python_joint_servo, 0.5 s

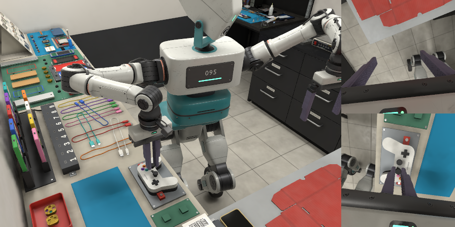R joints 124 63 -111 111 -73 93 33, 407 -307 78, 0 0 -100, 22 -97 0, 16. L joints -30 132 44 97 126 -92 33, 429 313 175, 0 0 -100, 0 -100 0, 128. Torso joints 208. Base. Camera 1082 -444 766, -78 23 -57, 28 96 0
right.servo_j([2.156, 1.097, -1.943, 1.940, -1.272, 1.628, 0.577])
right.gripper.move(0.016)
left.servo_j([-0.516, 2.300, 0.767, 1.688, 2.197, -1.598, 0.579])
left.gripper.move(0.128)
torso.move(0.208)
base.move(0.000, 0.000, 0.000)

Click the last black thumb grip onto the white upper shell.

right.servo_j([2.130, 1.107, -1.952, 1.955, -1.299, 1.600, 0.578])
right.gripper.move(0.000)
